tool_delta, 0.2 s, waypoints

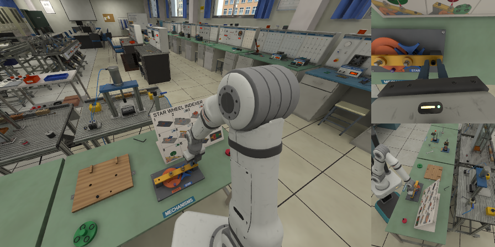R 45 632 392, 0 100 1, 85 -1 52, 19. Base. Camera 715, 0 65 76, 100 0 0

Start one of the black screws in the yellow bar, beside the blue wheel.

R500500501501500498503 B500500500
